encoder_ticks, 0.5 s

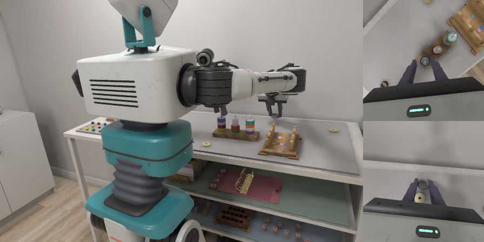R joints 82 30 -92 58 -113 52 -143, 745 -253 49, 58 0 -82, 0 -100 0, 37. L joints 104 7 -101 87 -88 72 -129, 490 -63 125, 23 -13 -97, -49 -87 0, 48. Torso joints 360. Base. Camera -515 -503 476, 79 52 -33, 52 -85 -9
2985,2385,1000,2707,763,2635,423,37,3228,2124,899,3043,1049,2867,586,48,360,0,0,2048

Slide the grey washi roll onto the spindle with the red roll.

3062,2504,991,3068,690,2788,649,34,3246,2298,878,3143,1066,2880,571,51,360,0,0,2048
